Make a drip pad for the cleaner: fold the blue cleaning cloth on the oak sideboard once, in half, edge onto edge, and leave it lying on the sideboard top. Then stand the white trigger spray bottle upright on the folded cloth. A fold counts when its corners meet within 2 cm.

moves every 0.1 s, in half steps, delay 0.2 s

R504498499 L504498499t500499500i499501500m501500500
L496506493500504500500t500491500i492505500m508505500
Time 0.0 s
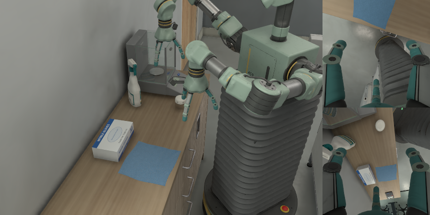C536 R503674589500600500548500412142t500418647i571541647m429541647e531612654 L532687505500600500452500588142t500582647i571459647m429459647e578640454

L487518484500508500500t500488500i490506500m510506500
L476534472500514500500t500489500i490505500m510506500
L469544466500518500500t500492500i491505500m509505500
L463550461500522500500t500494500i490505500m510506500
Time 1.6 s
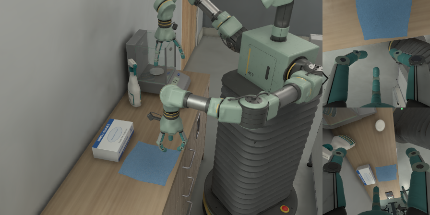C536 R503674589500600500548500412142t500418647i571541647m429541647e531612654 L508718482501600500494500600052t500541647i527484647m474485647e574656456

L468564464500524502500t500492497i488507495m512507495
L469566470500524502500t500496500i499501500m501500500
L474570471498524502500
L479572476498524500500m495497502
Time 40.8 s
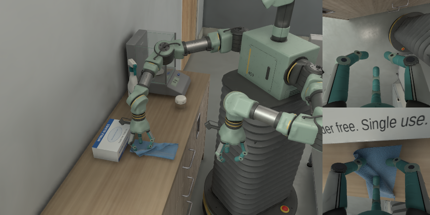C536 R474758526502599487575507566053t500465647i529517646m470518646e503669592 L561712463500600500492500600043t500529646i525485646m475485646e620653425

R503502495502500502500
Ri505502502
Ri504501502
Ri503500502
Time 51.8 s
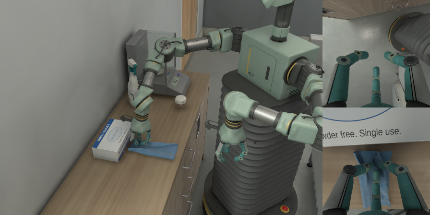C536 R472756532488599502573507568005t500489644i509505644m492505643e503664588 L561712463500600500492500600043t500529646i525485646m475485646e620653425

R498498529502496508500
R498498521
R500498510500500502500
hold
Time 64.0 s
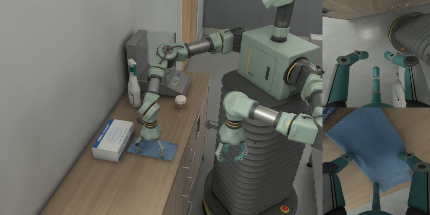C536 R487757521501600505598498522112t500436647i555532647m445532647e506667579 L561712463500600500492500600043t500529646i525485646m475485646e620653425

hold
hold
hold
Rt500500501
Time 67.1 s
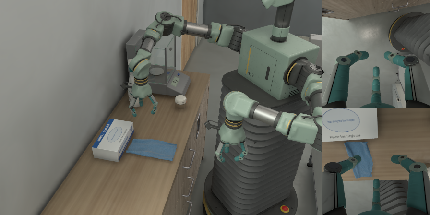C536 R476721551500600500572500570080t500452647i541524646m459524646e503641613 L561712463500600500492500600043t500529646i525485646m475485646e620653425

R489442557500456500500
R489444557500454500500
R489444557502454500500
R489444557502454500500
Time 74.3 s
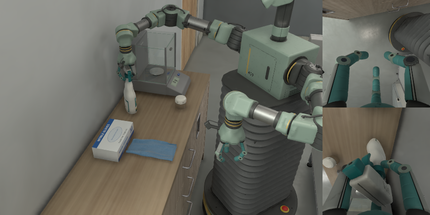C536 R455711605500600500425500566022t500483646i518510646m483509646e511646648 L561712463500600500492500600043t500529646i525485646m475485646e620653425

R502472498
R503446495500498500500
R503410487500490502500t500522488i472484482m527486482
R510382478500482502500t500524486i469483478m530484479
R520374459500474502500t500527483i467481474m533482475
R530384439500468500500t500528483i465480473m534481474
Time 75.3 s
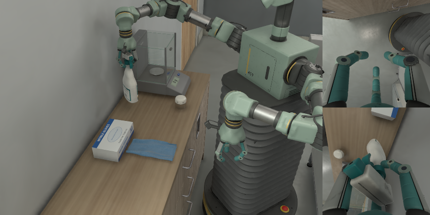C536 R458688597500600500415500552021t500484646i518510646m483510646e512632641 L561712463500600500492500600043t500529646i525485646m475485646e621653425

R553492379500464500500
R553492379500464500500
R553492381500464500500
R553492381500464500500
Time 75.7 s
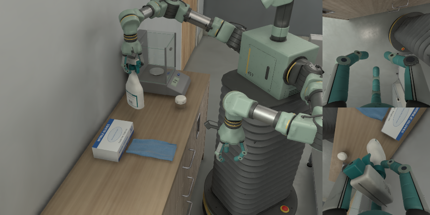C536 R466684575500600500404500529021t500484646i518510646m483510646e510629631 L561712463500600500492500600043t500529646i525485646m475485646e620653425

R553492381498464500500
R551492381498464500500
R552498383498464500500
R550506386500464500500
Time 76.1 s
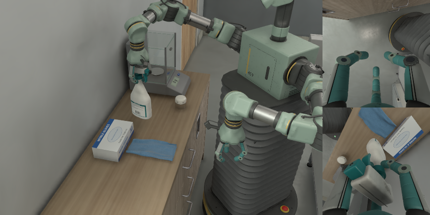C536 R474684556500600501400500510021t500484646i518510646m483510646e508627616 L561712463500600500492500600043t500529646i525485646m475485646e620653425

R546530397500464500500
R539550412500466500500
R528562439498474500500
R519556461498482500500
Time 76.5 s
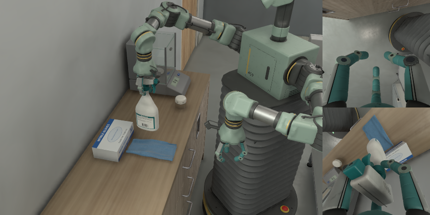C536 R483687533500600501401500485021t500484646i518510646m483510646e508627599 L561712463500600500492500600043t500529646i525485646m475485646e620653425

R511536483
hold
hold
hold
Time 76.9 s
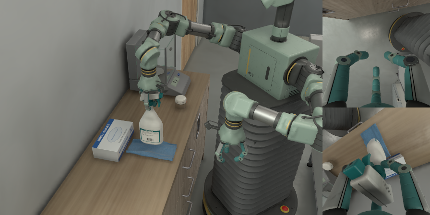C536 R487698524500600500404500472021t500484646i518510646m483510646e507634592 L561712463500600500492500600043t500529646i525485646m475485646e621653425

hold
hold
hold
R501492504
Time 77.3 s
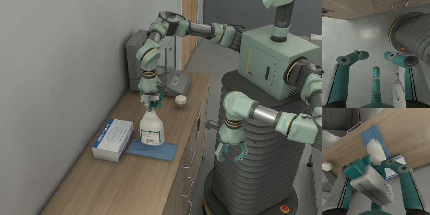C536 R487698524500600500404500472021t500484646i518510646m483510646e507634592 L561712463500600500492500600043t500529646i525485646m475485646e621653425

R501492506
R501492506
Rt500526483i464481472m534481473
hold
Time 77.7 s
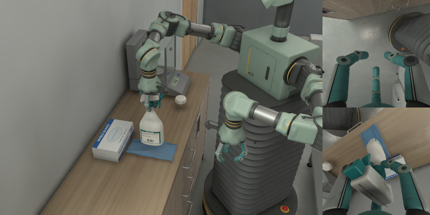C536 R487698524500600500404500472021t500484646i518510646m483510646e507634592 L561712463500600500492500600043t500529646i525485646m475485646e621653425

hold
R503516505
R504540507
R504556509
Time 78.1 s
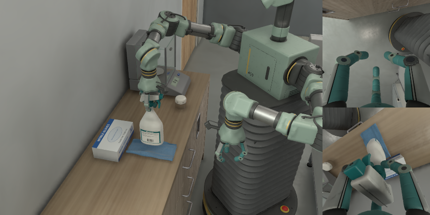C536 R487698524500600500404500472021t500484645i518510646m483510646e507634592 L561712463500600500492500600043t500529646i525485646m475485646e621653425

R502552508
R503538505
R503526504
hold
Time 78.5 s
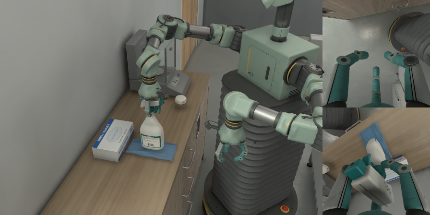C536 R487707525500600500404500472021t500485645i518510646m483510646e505639593 L561712463500600500492500600043t500529646i525485646m475485646e621653425

hold
hold
hold
R502500502t500520489i471484481m527485482
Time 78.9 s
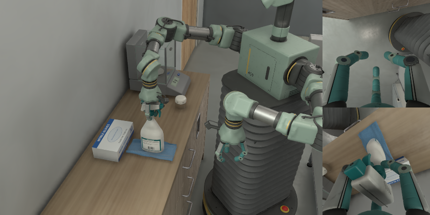C536 R487711525500600500404500472021t500485645i518510646m483510646e504642593 L561712463500600500492500600043t500529646i525485646m475485646e621653425

Rt500507497i489494495m510494495
Rt500499500i501500500m499500500
Rt500498500i502501500m499501500
Rt500498500i502502500m498502500
Rt500497500i503502500m497502500
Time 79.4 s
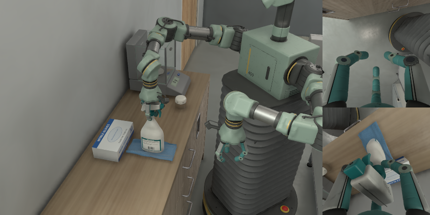C536 R488711525500600500404500472025t500482646i520511646m482510646e504642593 L561712463500600500492500600043t500529646i525485646m475485646e620653425

R501500504t500485500i510506500m489507500
Rt500477500i517510500m483510500
Rt500474500i521512500m479512500
Ri514508500
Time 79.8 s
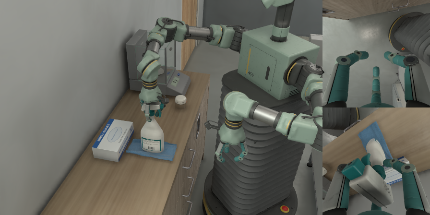C536 R487711525500600500404500472036t500476646i524514646m477513646e504642593 L561712463500600500492500600043t500529646i525485646m475485646e620653425

hold
Rm497502500
R500494502
R504474507
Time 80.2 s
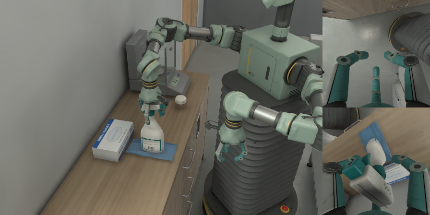C536 R487711525500600500404500472082t500451646i543524647m457525646e504642593 L561712463500600500492500600043t500529646i525485646m475485646e620653425

R504448511
R505416513
R504398509
R504386507
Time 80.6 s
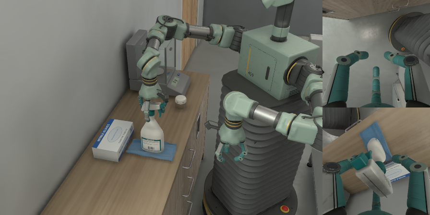C536 R487708526500600500404500472083t500450646i543525647m457525646e505640594 L561712463500600500492500600043t500529646i525485646m475485646e620653425

R500386510
R492400532
R483422558
R474452583
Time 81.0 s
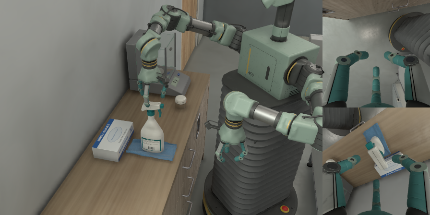C536 R488690527500600500404500472083t500450646i543525647m457525646e508629595 L561712463500600500492500600043t500529646i525485646m475485646e620653425

R472474593
R474488585
R481494567
R490496539
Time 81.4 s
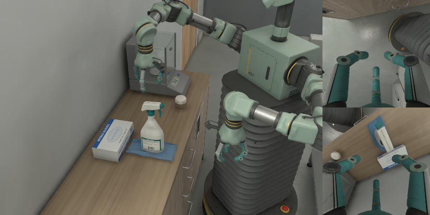C536 R484679539500600500404500472083t500450646i543525647m457525646e510623605 L561712463500600500492500600043t500529646i525485646m475485646e620653425

hold
hold
hold
hold
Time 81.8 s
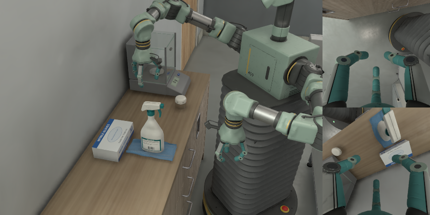C536 R481679547500600500404500472083t500450646i543525647m457525646e510623612 L561712463500600500492500600043t500529646i525485646m475485646e620653425

hold
hold
hold
hold
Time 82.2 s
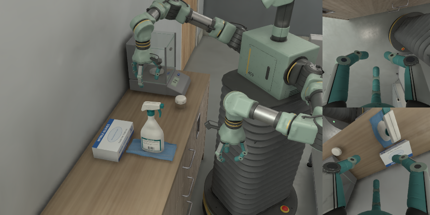C536 R481679547500600500404500472083t500450646i543525647m457525646e510623612 L561712463500600500492500600043t500529646i525485646m475485646e620653425

hold
hold
hold
hold
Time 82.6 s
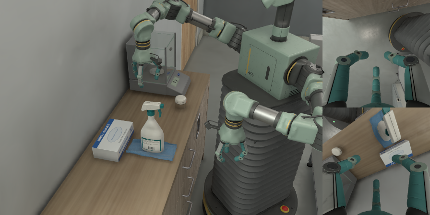C536 R481679547500600500404500472083t500450646i543525647m457525646e510623612 L561712463500600500492500600043t500529646i525485646m475485646e620653425

done
